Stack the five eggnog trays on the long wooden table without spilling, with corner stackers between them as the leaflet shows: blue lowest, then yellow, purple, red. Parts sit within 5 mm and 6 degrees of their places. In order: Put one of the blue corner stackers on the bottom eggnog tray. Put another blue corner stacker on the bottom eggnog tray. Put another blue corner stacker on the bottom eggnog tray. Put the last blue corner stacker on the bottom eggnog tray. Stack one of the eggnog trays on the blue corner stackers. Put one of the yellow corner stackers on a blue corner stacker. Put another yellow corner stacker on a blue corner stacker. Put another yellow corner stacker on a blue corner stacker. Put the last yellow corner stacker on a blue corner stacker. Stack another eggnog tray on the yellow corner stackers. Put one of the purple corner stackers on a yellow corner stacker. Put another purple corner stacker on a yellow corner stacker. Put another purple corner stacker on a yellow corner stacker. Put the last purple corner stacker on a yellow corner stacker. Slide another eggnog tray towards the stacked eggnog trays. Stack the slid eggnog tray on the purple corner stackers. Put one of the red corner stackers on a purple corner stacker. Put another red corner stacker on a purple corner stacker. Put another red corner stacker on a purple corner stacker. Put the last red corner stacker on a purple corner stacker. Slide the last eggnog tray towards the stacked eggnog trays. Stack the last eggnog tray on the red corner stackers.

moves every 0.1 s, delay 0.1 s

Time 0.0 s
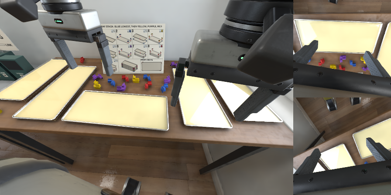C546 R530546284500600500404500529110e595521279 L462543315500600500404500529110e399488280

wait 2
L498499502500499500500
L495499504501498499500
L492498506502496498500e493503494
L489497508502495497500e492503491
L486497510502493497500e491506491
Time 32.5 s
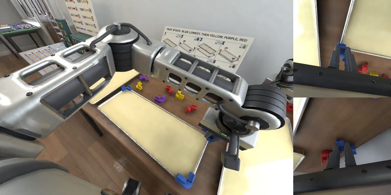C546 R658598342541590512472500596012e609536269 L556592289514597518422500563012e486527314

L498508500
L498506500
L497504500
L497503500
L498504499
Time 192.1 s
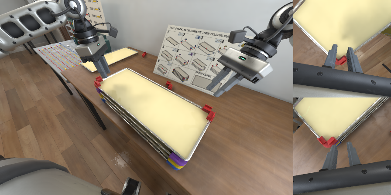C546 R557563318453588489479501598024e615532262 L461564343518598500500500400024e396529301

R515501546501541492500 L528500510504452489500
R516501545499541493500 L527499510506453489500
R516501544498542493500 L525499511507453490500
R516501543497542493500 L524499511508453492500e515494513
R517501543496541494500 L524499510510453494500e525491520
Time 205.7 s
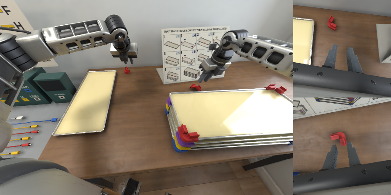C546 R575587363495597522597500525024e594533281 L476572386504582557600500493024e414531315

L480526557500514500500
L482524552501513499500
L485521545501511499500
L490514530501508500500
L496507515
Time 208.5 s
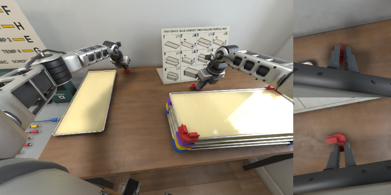C546 R575599364494597522596500527012e593538281 L465598417519582554595500468012e428545320

R502472499500501499500 L501471498500501500500
R503458496500503500500 L504457495500502500500
R509449487500508500500 L512447484500506500500e485473498
R518448478500515500500 L521447472500511500500e480475494
R528456468500522501500 L530457460499515500500
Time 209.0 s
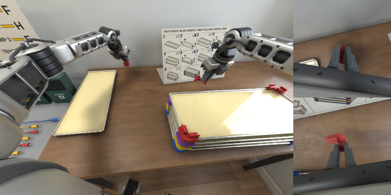C546 R577582361496597522598499521012e597530279 L468580414521582554593500463012e424536319

R533468460499527501500 L537470452499518500500
R536484457499530500500 L540486447499520500500
R537495456499531500500 L540495446499521500500
R538500455499531500500 L540500447499521500500
R538501454499531500500 L540501446499520499500
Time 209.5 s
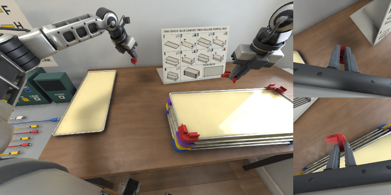C546 R594567340507597522596500471012e615522261 L487566388537582544576501435012e414532315

R537501455499531500500e520499461 L540501446500520499500
R536501455499531500500e517500461 L539501446500521500500
R537501454499531500500e515503460 L540501446499521500500
R537501454500531500500 L540501446499520500500
R536500455500531500500 L539501446499520500500e515497507
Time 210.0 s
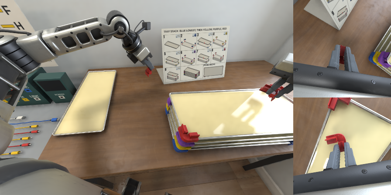C546 R615567315518597515563500423012e626523239 L509566359551582527546501411012e415533316

R535500456499530500500 L537501447500520500500
R532501459499527500500 L534500451500518500500
R526502466499523500500 L529501458499516499500
R517502477499515500500 L519502472499511499500
R509502489500508500500 L509502486500505500500
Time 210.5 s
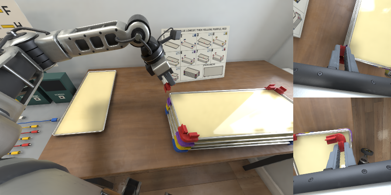C546 R633568293522597504515500401012e629527221 L528567332557582507512500401012e425532320

R503501496 L503501495500502500500
hold
R500500500
hold
L500501500
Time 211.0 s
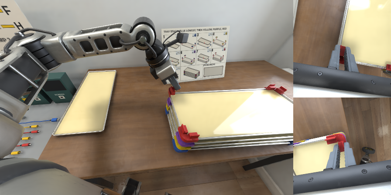C546 R635568290522597502508500400012e630528218 L530567328557582504507500400012e428533321

R500503500500501500500 L500504500
R500506500 L500507501
R500508500 L501508501
R499508501 L501507500
R498506502 L502505498
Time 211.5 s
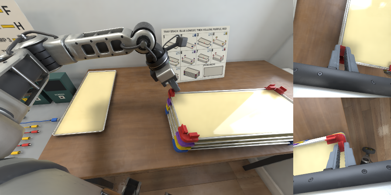C546 R635571290522597502507500400012e630528218 L531570328557582504507500400012e428534321

R497504502 L502504497
R498503502 L502504498
R499503501 L501504499
R500504500 L501504500
R500504500 L500504500
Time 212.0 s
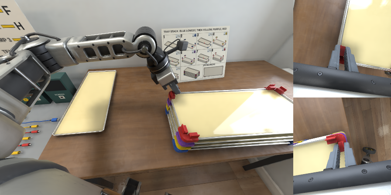C546 R635573290523597502507500400012e630529218 L531572327557582505508500400012e428535321

hold
R500501500500500500514 L500501500500500500514
R500501500499500500512 L500501500500500500512
hold
R500500500500500500500 L500500501
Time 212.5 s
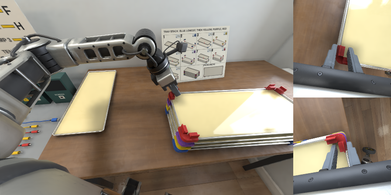C546 R634574290523597501507499400024e630529218 L531573327557582504507500400024e428536321

hold
hold
hold
R500496500 L500495500
R500490500 L500490500
R500482502 L499484500500501500500
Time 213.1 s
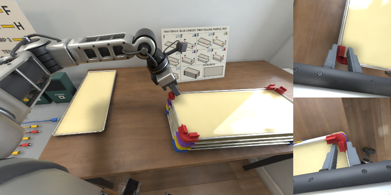C546 R634573290523597501507500400024e630529218 L531572327557582504507500400024e428535321

R499477506 L496481500500503501497
R496482516 L485487502500508504507
R494489526 L474497503500514506500
R493495532e495489530 L461506505501522508500
R493499532 L451512505502528511500
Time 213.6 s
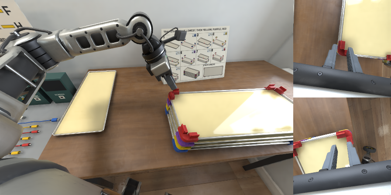C546 R633564297522597501507500400024e629525226 L525566328553585498495500400024e425532320

R495500523 L446515506503530512500
R498501513 L445517507504531512500
R500500505 L445518508506532512500
L445519509508532511500e482500492
L444519511509531510500e479499489
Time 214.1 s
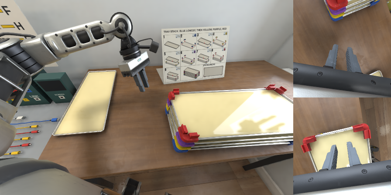C546 R631564307522597501507499400024e627523236 L496574331528594481442501418021e415534316

L444517511510531509500e477499486
L445517511510531507500
L448517512511531506500
L453516511510528505500
L461513509509523503500
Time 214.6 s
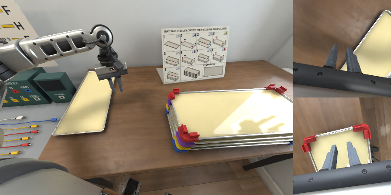C546 R631564307522597501507500400024e627523236 L466583337504599491406501465021e401535307

L475508506506516502500
L487504503503508501500
L496502502501503500500
L499500501
hold
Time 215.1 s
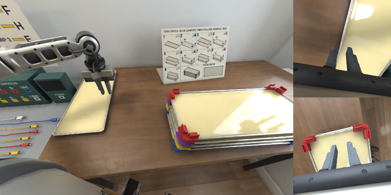C546 R631564307522597501507500400024e627523236 L454588340500600500401500490021e394536300

hold
L501502497
L501504494501501500500
L501510494
L501516495
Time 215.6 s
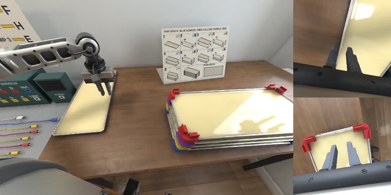C546 R631564307522597501507500400024e627523236 L454589339500600501400500491021e394536299

L500521497
L500523499
L500521500
L500517500
L500512500
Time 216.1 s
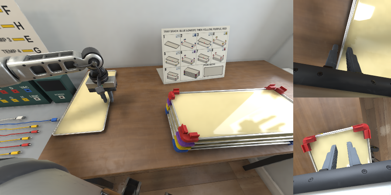C546 R631564307522597501507500400024e627523236 L454600338500600500400500491021e393539299

L500506500
L500502500
hold
L500500500500500500479
hold
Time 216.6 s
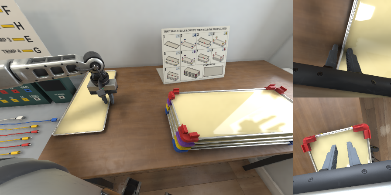C546 R631564307523597501507500400024e627523236 L454602338500600501400500491021e393540299

hold
L501500500500500500500
hold
hold
L501500501
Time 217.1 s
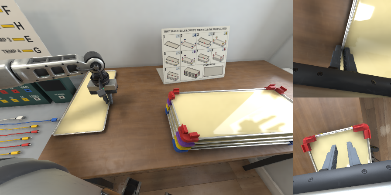C546 R631564307523597501507500400024e627523236 L454602338499600500400499490008e394540299

L501500501500501498500
L502500501
L503500500
R500500501 L504500500500500499500
L506500499
